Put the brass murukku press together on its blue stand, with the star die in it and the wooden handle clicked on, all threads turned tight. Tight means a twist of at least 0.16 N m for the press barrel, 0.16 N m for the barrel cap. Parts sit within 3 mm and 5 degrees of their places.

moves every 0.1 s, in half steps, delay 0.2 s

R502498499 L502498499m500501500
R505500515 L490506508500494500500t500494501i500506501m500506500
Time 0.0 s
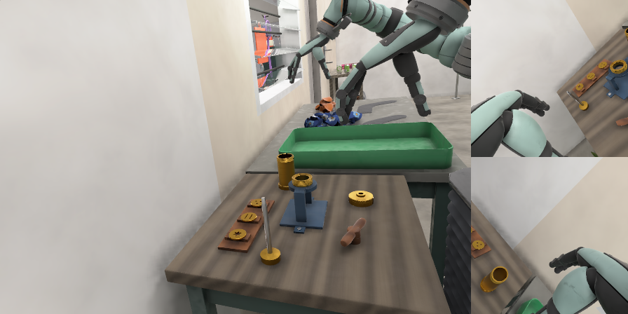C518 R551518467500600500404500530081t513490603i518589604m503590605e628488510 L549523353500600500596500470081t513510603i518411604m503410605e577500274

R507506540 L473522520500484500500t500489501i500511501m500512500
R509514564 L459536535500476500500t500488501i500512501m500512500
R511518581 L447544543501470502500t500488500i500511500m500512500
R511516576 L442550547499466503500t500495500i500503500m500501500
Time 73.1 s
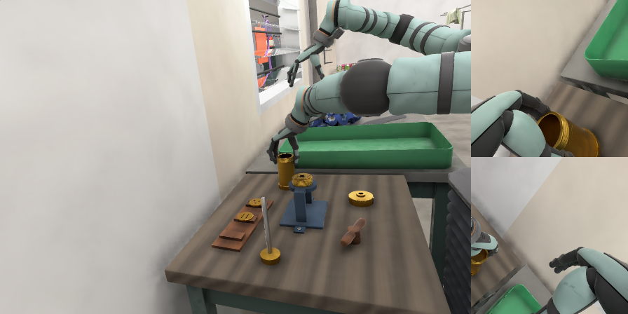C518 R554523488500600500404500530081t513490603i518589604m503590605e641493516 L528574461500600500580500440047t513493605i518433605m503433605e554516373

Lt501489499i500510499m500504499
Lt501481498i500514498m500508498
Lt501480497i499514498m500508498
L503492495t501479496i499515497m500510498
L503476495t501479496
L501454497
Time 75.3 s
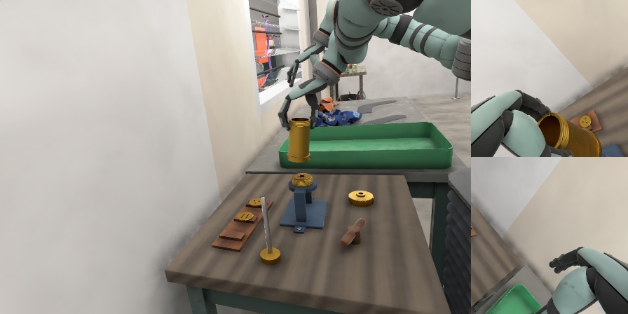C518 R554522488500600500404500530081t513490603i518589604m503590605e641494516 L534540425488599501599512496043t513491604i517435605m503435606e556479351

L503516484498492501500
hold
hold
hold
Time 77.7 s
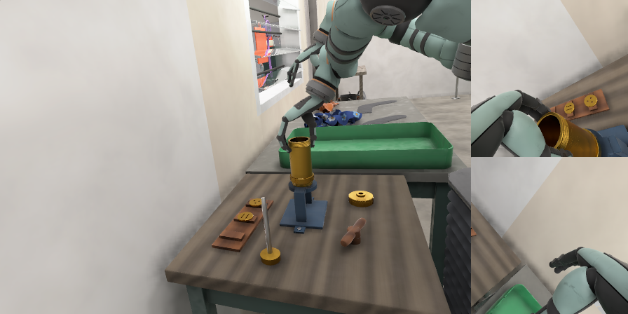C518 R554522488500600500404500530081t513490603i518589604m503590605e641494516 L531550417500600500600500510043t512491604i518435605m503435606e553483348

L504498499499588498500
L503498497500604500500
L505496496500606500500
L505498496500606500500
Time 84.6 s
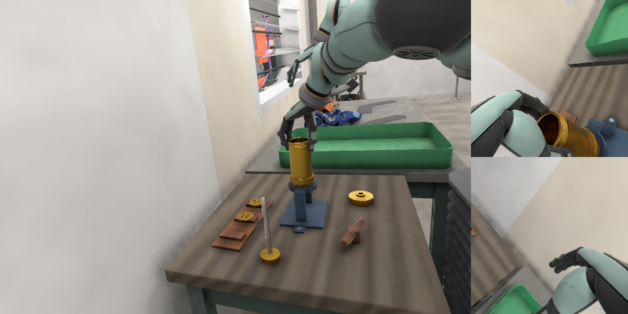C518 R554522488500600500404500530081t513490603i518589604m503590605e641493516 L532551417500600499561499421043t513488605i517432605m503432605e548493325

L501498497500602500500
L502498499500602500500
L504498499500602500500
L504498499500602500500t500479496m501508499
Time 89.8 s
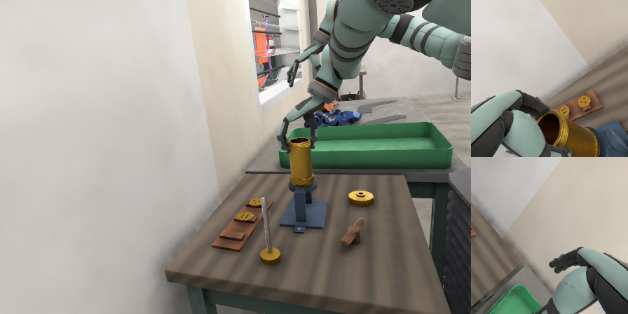C518 R554522488500600500404500530081t513490603i518589604m503590605e641493516 L532551417500600500599500486043t513488605i518432605m503432605e553482343

L504498499500602500500
L504498499500602500500
L503498497500600500500
L501496497500600500500
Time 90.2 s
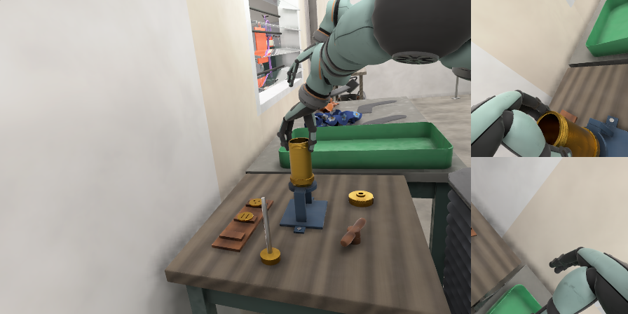C518 R554522488500600500404500530081t513490603i518589604m503590605e641493516 L532551417500600500562500421043t513488605i518432605m502433605e548494325

L502496499500602500500
L504498499500602500500
L504498499500602500500
L503496497500604500500
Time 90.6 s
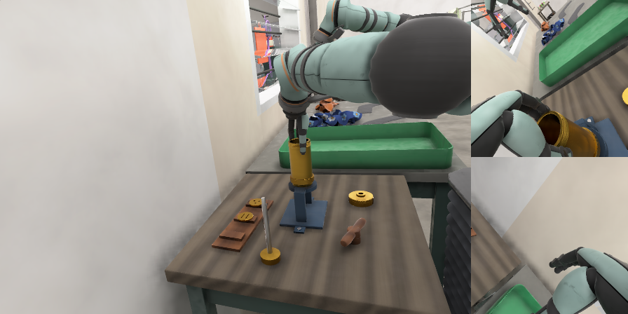C518 R554522488500600500405500530081t513490603i518589604m503590605e641493516 L532551417500600500491500400043t513488605i518433605m502433605e545507323

L504496499501602502500e501528597
L504496499501594502500e507526601
L503496497500558500500
L503496497499522503500
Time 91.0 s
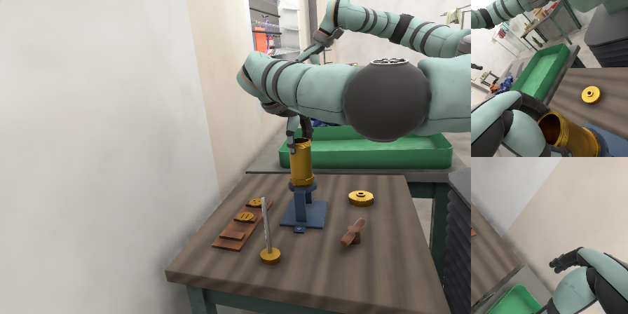C518 R554522488500600500405500530081t513490603i518589604m503590605e641493516 L532551417501600500424501435043t514489605i518433605m502434605e544516339

hold
L503496497
Lt499483498i500510499m501506499
L503496497500496500500t500494500i500503500m500502500
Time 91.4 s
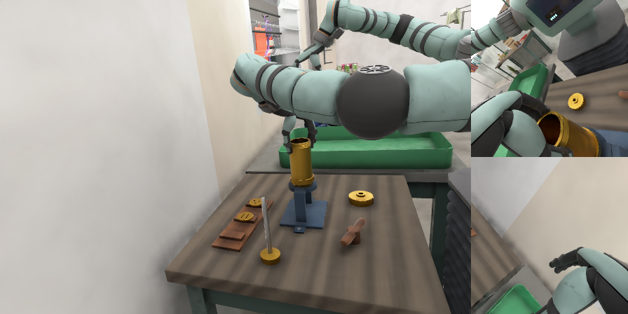C518 R554522488500600500404500530081t513490603i518589604m503590605e641493516 L532551417500600500409500458043t514489605i518433605m502434605e545517347

L503496497500494500500t500501500i500499500m500499500
L503496497500488500500t500501500m500499500
L503498497500476500500t501501500i500498500m500498500
L503498497500446500500t501502500i500497500m500497500
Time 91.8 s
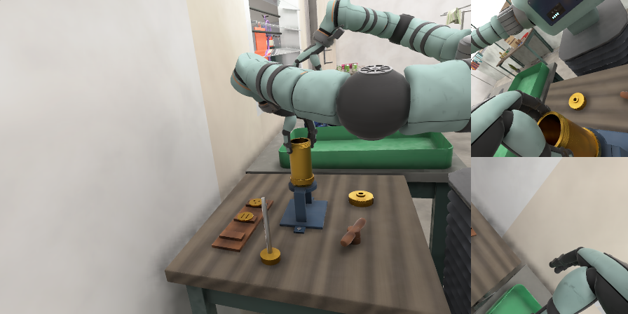C518 R554522488500600500404500530081t513490603i518589604m503590605e641493516 L532551417500600500410500456045t513490605i518432606m502434606e544517346

L503498497500414500500t501504500i500495500m500494500
L503496497500400500500
L501494497502398499500t499502500i500498500m501497500
L501496497502398499500t499500500
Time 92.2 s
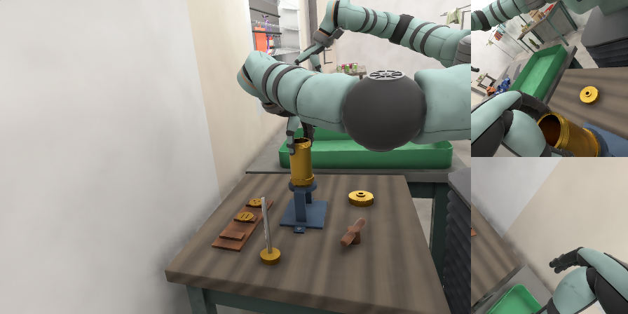C518 R554523488500600500404500530081t513490603i518589604m503590605e641493516 L532551417500600499435499424051t514493605i518429606m502430606e543518335

L502498499501398502500
L503496501501398502500
L502496499502398499500
L502496499502398499500
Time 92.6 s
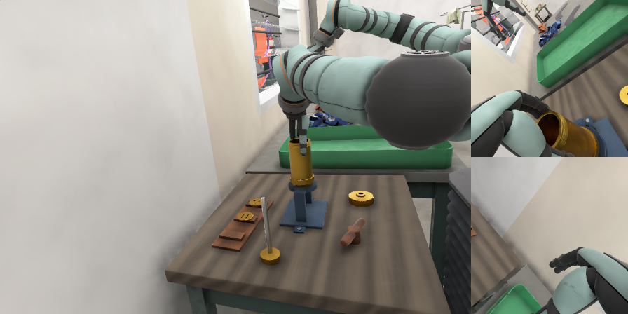C518 R554522488500600500404500530081t513490603i518589604m503590605e641493516 L532551417500600499507499400055t513495605i518427606m503427606e545511322

L502496499502396499500
L500496500501396502500
L500496500501398502500
L500496500500398500500
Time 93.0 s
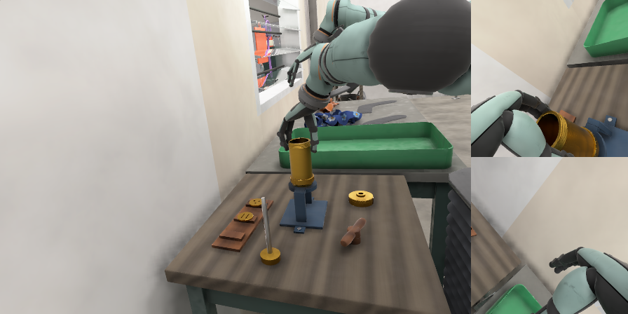C518 R554522488500600500404500530081t513490603i518589604m503590605e641493516 L532551417501600500575499433055t513495605i518427606m503427606e546499327

L502496499498396501500
L501496497498396501500
L501496497498396501500
L503496497497398499500e563458610
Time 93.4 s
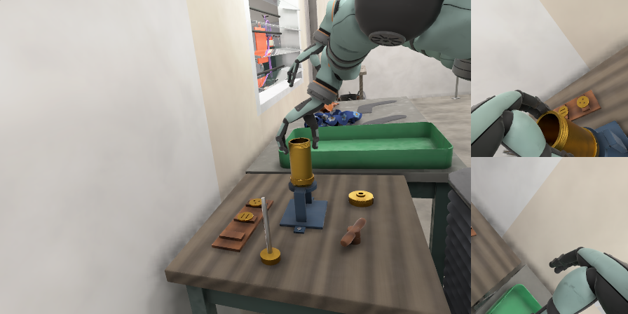C518 R554522488500600500405500530081t513490603i518589604m503590605e641493516 L532551417500600501600500505055t513495605i518427606m503427606e551487345

L503496497497404499500e571464605
L502492499501440502500
L503494501501480502500
hold
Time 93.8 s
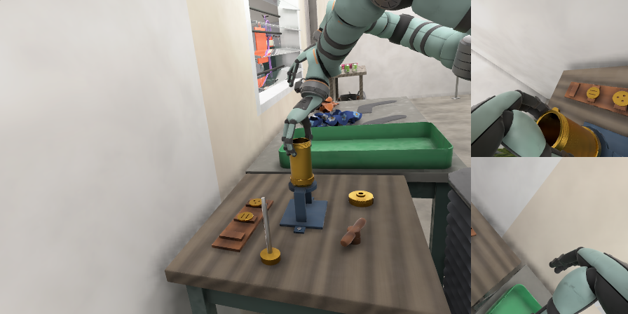C518 R554522488500600500405500530081t513490603i518589604m503590605e641493516 L531551417501600499569500573055t513495605i518427606m503427606e564477367

hold
hold
hold
Lt500497500i500504500m500505500
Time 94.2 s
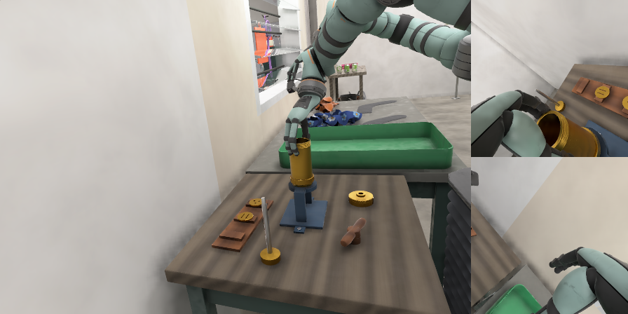C518 R554522488500600500404500530081t513490603i518589604m503590605e641493516 L531551417500600500562500578055t513495605i518427606m503427606e565477370

L501496497500502500500
L501496496500504500500i500504500m500505500
L501496497502508499500t500497500i500499500m500501500
L501496497500518500500t500497500
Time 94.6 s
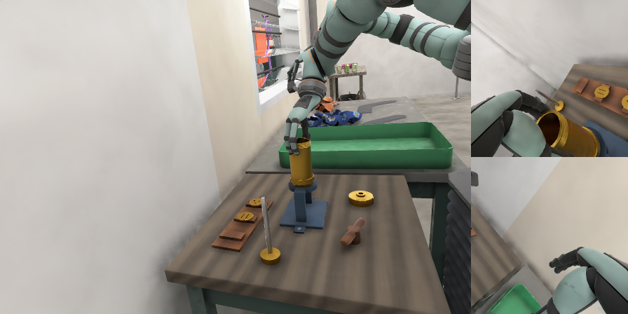C518 R554522488500600500404500530081t513490603i518589604m503590605e641494516 L532551417500600500563501578051t513493605i518429606m503430606e565477370

L503498497500530500500t500497500
L504498499500558500500t500496500
L501498497500586500500
L501498497502600499500t499500500
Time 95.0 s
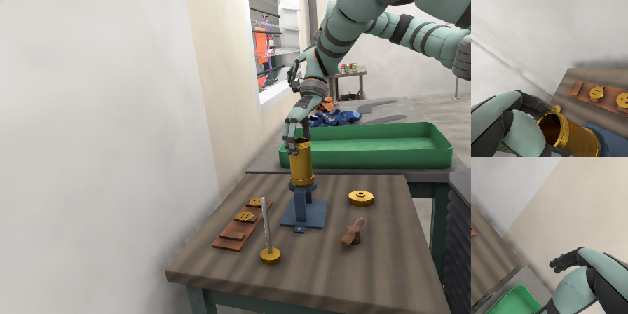C518 R554522488500600500404500530081t513490603i518589604m503590605e641494516 L532551417500600500573500569048t513490605i518429606m503431606e564476367

L501498497502600499500t500493499i499505500m500504499
L501498497502600499500t500485497i499511499m501507498
L501498497500600500500t501480496i499513499m501508498e463552403
L501496497500600500500m501508498
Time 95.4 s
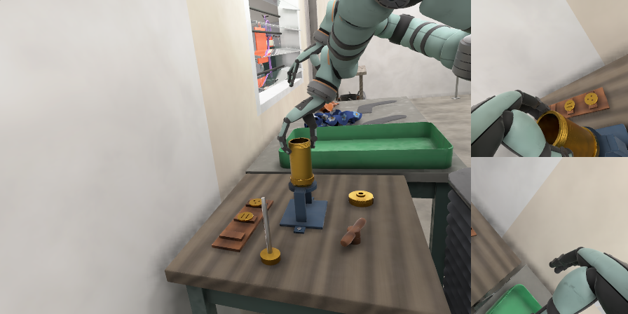C518 R554522488500600500404500530081t513490603i518589604m503590605e641494516 L532551417500600500600500505047t513489605i518429606m503430606e555480348

L503496497502600499500t500479495i500512498m501510498
L503498497502600499500
L501498497500600500500t501479496
L501496497500602500500
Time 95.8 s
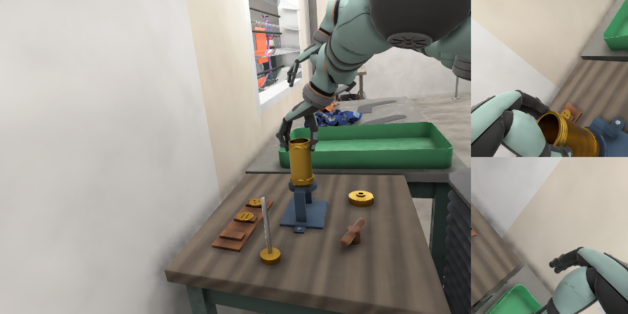C518 R554522488500600500404500530081t513490603i518589604m503590605e641493516 L532551417500600500575500434043t513487604i518432605m503431605e548491328

L501496497500602500500
L502496499500600500500
L502496499500602500500
L502496499500602500500
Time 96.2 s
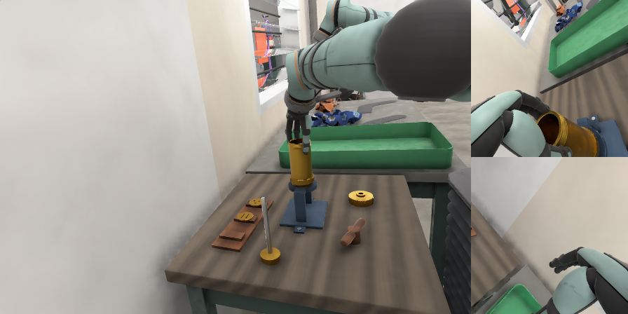C518 R554522488500600500404500530081t513490603i518589604m503590605e641493516 L532551417500600499509499400043t513487605i518432605m503432605e546504322

L504496499500602500500
L504496499500602500500e500532599
L504496499500596500500e508530605
L504496499500560500500
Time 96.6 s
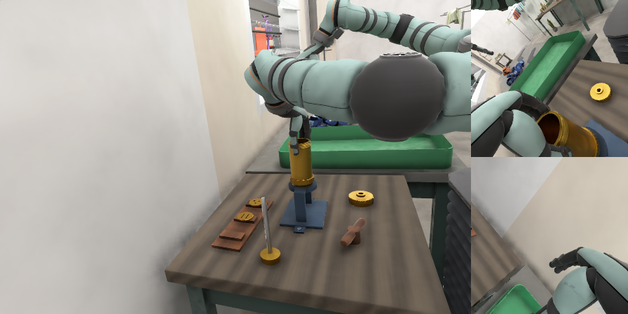C518 R554522488500600500404500530081t513490603i518589604m503590605e641493516 L532551417500600500438500421043t514488605i518432605m503432605e544514333

L506496498499522503500
L506496498
hold
Lt499483497i499508499m500506499
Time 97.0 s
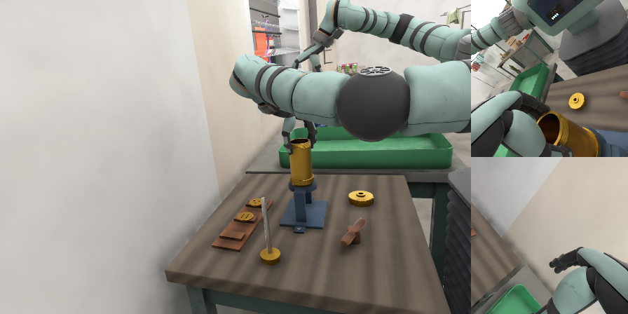C518 R554523488500600500404500530081t513490603i518589604m503590605e641493516 L531551417501600501410501457043t514488605i518433605m503433605e545517346

L504496499498498501500t500494500i500503500m500502500
L504496499498496501500t500501500i500499500m500499500
L504496499498488501500t500501500i500499500m500499500
L504498499498476501500t500501500i500498500m500498500
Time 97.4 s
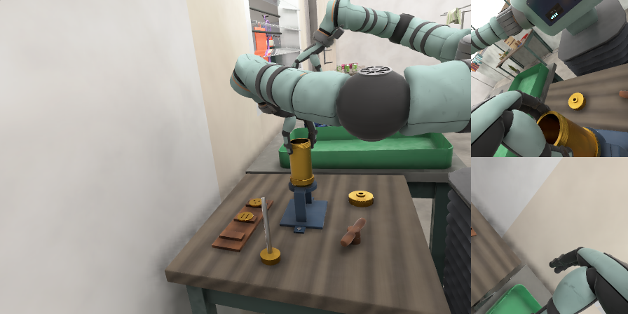C518 R554522488500600500404500530081t513490603i518589604m503590605e641493516 L531551417501600501410501457044t514489605i518432605m503432605e545517347

L503498497498446501500t500501500i500497500m500497500
L503496497500414500500t501504500i500495500m500495500
L503496495501400502500t500504500i500497500m500497500
L503496497501398502500t499502500
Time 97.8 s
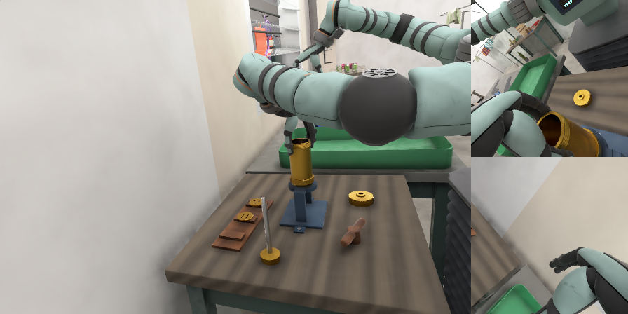C518 R554523488500600500404500530081t513490603i518589604m503590605e641493516 L532551417500600499422500437049t513492605i518430605m503431605e544518341

L502498499502398499500i499500500
L502498499502398499500
L502496499503398501500
L504496499503398501500
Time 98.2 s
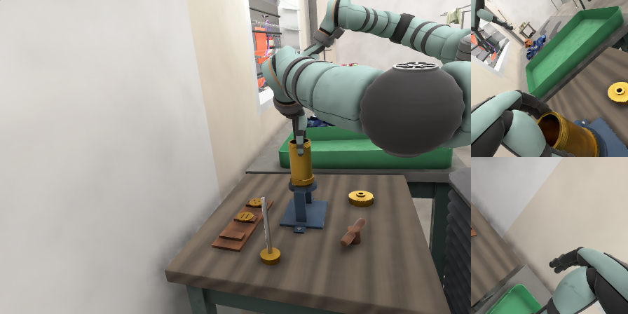C518 R554522488500600500404500530081t513490603i518589604m503590605e641493516 L532551417500600499488499401055t513495605i518427605m503428605e544515324

L502496499500398500500
L500496500500398500500t500499500
L501496502500398500500
L502496499500396500500
